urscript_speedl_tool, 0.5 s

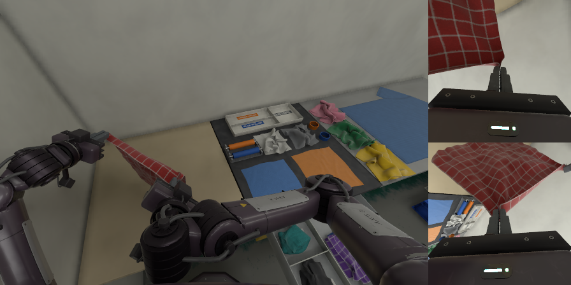R -99 413 222, -16 57 80, -78 -57 26, 2. L -354 414 394, 11 45 89, -94 -24 23, 2. Base. Head 0 49. Camera 1591, 0 75 66, 100 0 0

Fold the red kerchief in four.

speedl(in_tool([-0.046, -0.064, 0.110, 0.36, 0.16, -0.45]), a=5) # right
rq_move(248) # right
speedl(in_tool([0.005, -0.056, 0.124, 0.10, 0.29, -0.06]), a=5) # left
rq_move(248) # left
set_base([0.000, 0.000, 0.000])
set_head([0.00, 0.00])
